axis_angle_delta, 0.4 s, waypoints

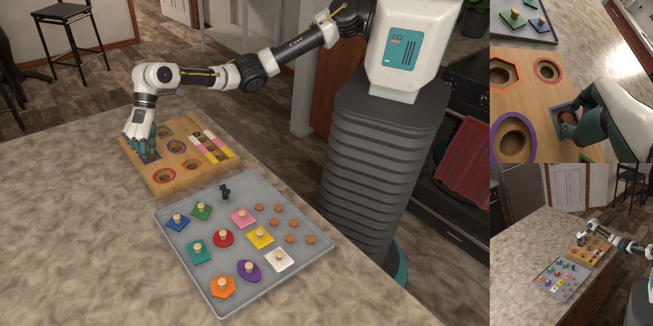R 555 -545 39, 0 -1 -100, 95 30 0, 8, tips 15 31 124, 16 61 125, 7 45 63, -10 42 56, -22 42 51. Base. Camera 1086 105 662, -66 -40 -64, -51 86 -1

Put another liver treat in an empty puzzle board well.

position: 0.0 0.2 -0.2; gripper: 0.0; thumb: 0.1 0.0 0.0; index: 0.0 -0.1 0.0; middle: 0.0 0.0 0.0; ring: 0.0 0.0 0.0; little: 0.1 -0.1 0.1
base: 0.0 0.0 0.0
